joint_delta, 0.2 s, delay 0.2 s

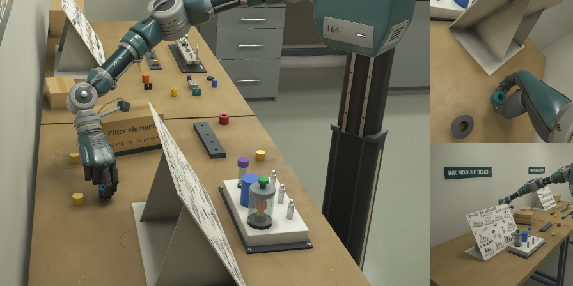R joints 63 48 -96 45 -40 54 84, 579 -345 29, 0 0 -100, 39 92 0, 25, tips 15 27 124, 24 67 125, 6 66 125, -10 40 62, -21 40 56. Torso joints 838. Base. Camera 1503 671 803, -72 -54 -43, -61 79 5

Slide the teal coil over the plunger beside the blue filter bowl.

R594580476638447507604485t501513497i499493498m500494498r500500496l500500497 B500500500
